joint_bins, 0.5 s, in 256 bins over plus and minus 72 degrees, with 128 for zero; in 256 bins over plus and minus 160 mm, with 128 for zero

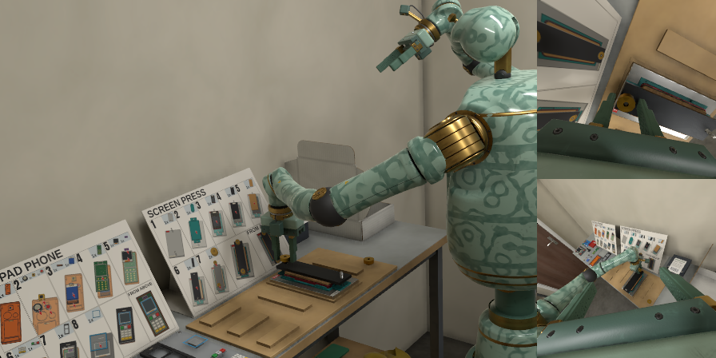R joints 105 39 -50 126 -116 92 24, 368 -35 1406, 47 68 -56, 74 -65 -17, 110. L joints 61 25 -59 64 92 -108 167, 557 220 919, 0 -1 -100, -98 -20 0, 38. Torso joints 416. Base. Camera -635 1601 1705, 64 -71 -29, -76 -64 -8

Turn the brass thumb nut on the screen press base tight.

128 128 128 128 128 128 128 255 128 128 128 127 128 128 125 56 128 128 128 128
